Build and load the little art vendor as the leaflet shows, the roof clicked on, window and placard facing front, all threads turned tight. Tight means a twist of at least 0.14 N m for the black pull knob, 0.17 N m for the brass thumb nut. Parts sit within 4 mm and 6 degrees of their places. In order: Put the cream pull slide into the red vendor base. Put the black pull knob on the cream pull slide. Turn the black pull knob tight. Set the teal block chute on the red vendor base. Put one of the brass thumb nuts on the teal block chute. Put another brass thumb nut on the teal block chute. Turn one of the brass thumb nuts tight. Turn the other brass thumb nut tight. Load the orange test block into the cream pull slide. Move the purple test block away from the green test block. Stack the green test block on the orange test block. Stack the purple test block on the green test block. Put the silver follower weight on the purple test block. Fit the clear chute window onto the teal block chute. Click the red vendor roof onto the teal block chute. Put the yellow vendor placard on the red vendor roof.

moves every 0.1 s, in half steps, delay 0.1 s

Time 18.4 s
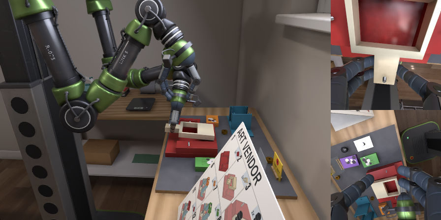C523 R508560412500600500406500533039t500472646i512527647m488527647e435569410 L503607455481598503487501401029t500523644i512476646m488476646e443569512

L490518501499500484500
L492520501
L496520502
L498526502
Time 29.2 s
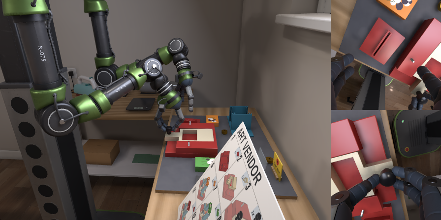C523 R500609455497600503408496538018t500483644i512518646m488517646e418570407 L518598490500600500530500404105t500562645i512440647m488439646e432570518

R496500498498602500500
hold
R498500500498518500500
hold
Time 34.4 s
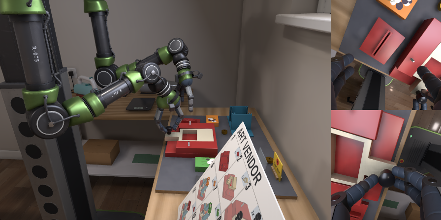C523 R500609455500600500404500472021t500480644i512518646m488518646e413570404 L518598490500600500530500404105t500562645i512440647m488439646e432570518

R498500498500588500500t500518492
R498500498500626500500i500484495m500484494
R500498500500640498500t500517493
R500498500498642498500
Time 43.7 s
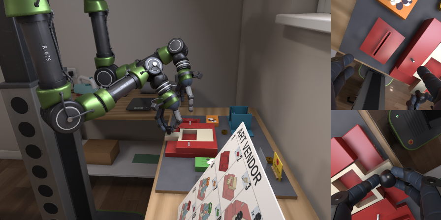C523 R499609455500600501425499566017t500484643i512517646m488519646e422570411 L518598490500600500530500404105t500562645i512440647m488439646e432570518

Rt500512495i500488495m500486495
Rt500511496i500489496m500487496
Rt500510496i500490496m500488496
Rt500507497i500492497m500491497
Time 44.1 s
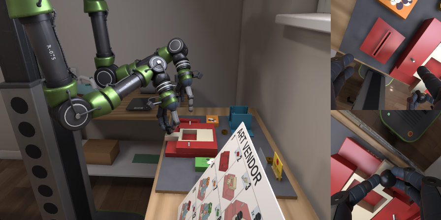C523 R499609455500600500442500581018t500483644i512517646m488519646e426570414 L518598490500600500530500404105t500562645i512440647m488439646e432570518

R502498500500498498500t500503499i500497499m500497499
R502498500500488498500t500499500i500501500m500501500
R502498502500450500500t500498500i500502500m500502500
R502500502500408500500t500498500
R500500502500376500500m500501500
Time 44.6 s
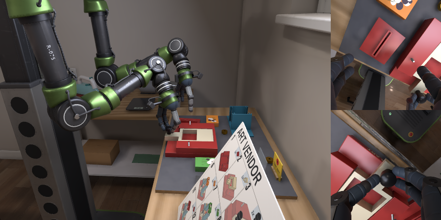C523 R500609455500600500435500576022t500482644i512520646m488521646e424570413 L518598490500600500530500404105t500562645i512440647m488439646e432570518

R496498502502366500500
R494498501502362498500
R496498502502370498500t500497502i500501501m500497501
R498498502502406496500t500505499i500496499m500495499
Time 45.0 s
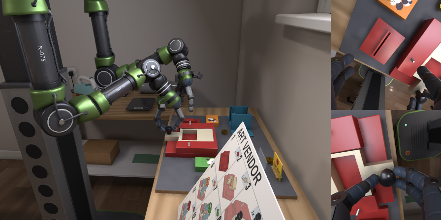C523 R500609456498600500400498510024t500480644i512520646m488521646e416570406 L518598490500600500530500404105t500562645i512440647m488439646e432570518

R500498500500456496500t500514495i500489496m500488496
R500498500500528498500t500522490i500482493m500483493
R498500498500588500500t500516494i500487496m500487496
R500500498500626500500m500487496
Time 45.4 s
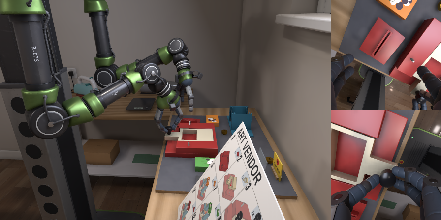C523 R500609456500600500403500475018t500483643i512518645m488518645e413570404 L518598490500600500530500404105t500562645i512440647m488439646e432570518

R502498498500640498500
R502498500500642498500t500516494i500486496m500486495
R500498500498636500500t500511496i500489497m500489497
R500498500498594500500t500504499i500496499m500496499
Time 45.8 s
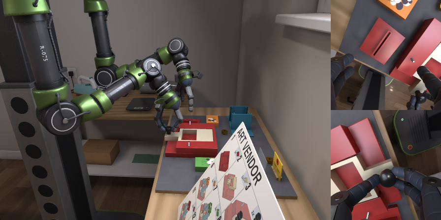C523 R500609456500600501419499559018t500483644i512518646m488518646e423570411 L518598490500600500530500404105t500562645i512440647m488439646e432570518

R500498500498540500500t500499500i500501500m500501500
R500498502500468500500t500498500i500502500m500502500
R500498502500412500500
R500500502500376500500
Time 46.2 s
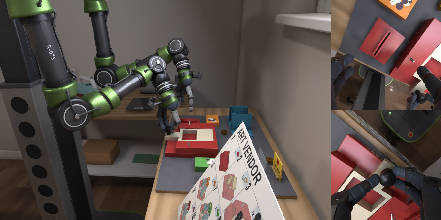C523 R500609456500600500435500576021t500482644i512520646m488519646e424570413 L518598490500600500530500404105t500562645i512440647m488439646e432570518

R498500500500364500500m500501500
R496498500500362498500
R498498500500370498500t500500501i500501500m500498500
R498498500502406496500t500505499i500495499m500494499
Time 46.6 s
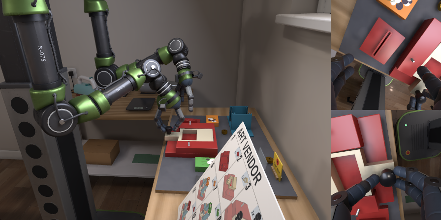C523 R500609456499600499400499500023t500481644i512521646m488520646e414570405 L518598490500600500530500404105t500562645i512440647m488439646e432570518

R500498500502456498500t500514495i500488496m500488496
R498498498500528498500t500517493i500485495m500486495
R498500498500588500500t500511496i500490497m500490497
R498500498500626500500m500490497
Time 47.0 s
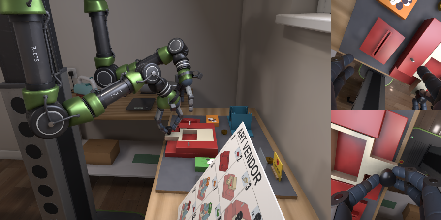C523 R500609456499600500402499482018t500483644i512519646m488518646e414570404 L518598490500600500530500404105t500562645i512440647m488439646e432570518

R500498500500640498500t500510497
R500498500498642498500t500511496i500490497
R500498500498636498500t500509497i500492498m500492498
R500498498498594500500t500503499i500497499m500497499
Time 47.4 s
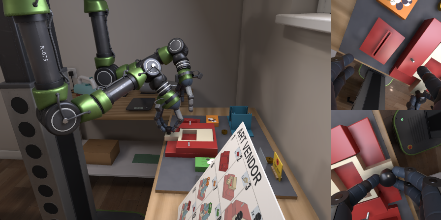C523 R500609456500600501419499558018t500483644i512519646m488518646e423570411 L518598490500600500530500404105t500562645i512440647m488439646e432570518

R500498500498540500500t500499500i500501500m500501500
R500498500500468500500t500498500i500502500m500502500
R500498502500412500500t500498500m500502500
R498498500500376500500
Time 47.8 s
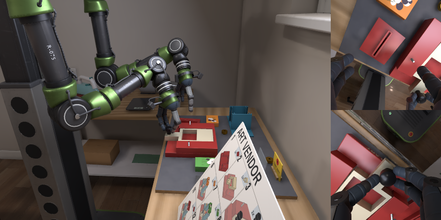C523 R500609456500600500435500576022t500481644i512521646m488519646e425570413 L518598490500600500530500404105t500562645i512440647m488439646e432570518

R496498500500364500500
R496498500500362500500
R498498500500370498500t500500501i500497500m500498500
R500498500502408496500t500502500m500497500
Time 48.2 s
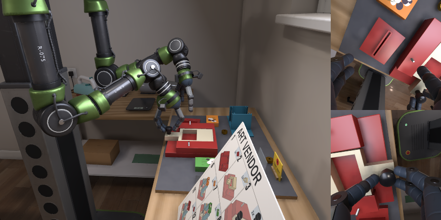C523 R500609456499600500400499509024t500480644i512521646m488520646e416570406 L518598490500600500530500404105t500562645i512440647m488439646e432570518

R500498500502456496500t500511496i500491497m500490497
R498500498500528498500t500518492i500486495m500485494
R498500498500588500500t500512495i500490496m500489496
R498500498500626500500t500511496i500490497
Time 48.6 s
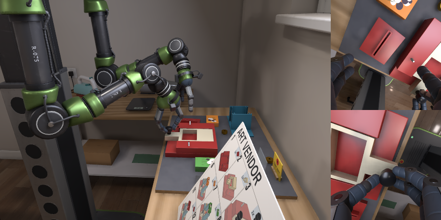C523 R500609456500600500403500475018t500483644i512519645m488518646e413570404 L518598490500600500530500404105t500562645i512440647m488439646e432570518

R500498500500640500500t500512496i500489497m500489497
R500498500498642500500t500514495i500488496m500487496
R500498500498636500500t500511496i500490497m500490497
R500498500498594498500t500504499i500497499m500497499
